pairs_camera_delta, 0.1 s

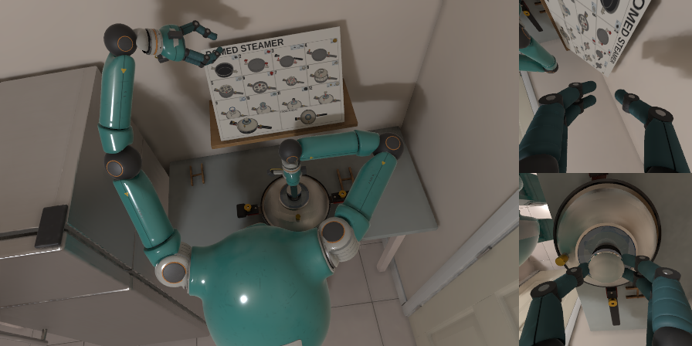R 123 58 1306, 13 53 84, -3 -84 54, 42, tips 0 -30 145, 12 29 146, -12 30 146. L -120 -335 955, 82 -16 55, -25 -96 10, 26, tips 0 22 146, 12 -21 147, -12 -21 147. Base. Camera 2178, -12 -52 -85

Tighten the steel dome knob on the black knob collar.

R: position x=+1 y=-1 z=+0 rotation rx=+3.7 ry=+14.8 rz=+23.3 grip=-15 thumb thumb_x=+0 thumb_y=+19 thumb_z=-5 index index_x=+0 index_y=-15 index_z=-3 middle middle_x=+0 middle_y=-15 middle_z=-3 | L: position x=+0 y=+0 z=+0 rotation rx=+0.0 ry=+0.0 rz=+0.0 grip=+1 thumb thumb_x=+0 thumb_y=+0 thumb_z=+0 index index_x=+0 index_y=+0 index_z=+0 middle middle_x=+0 middle_y=+0 middle_z=+0 | base forward=+0 left=+0 turn_left=+0.0
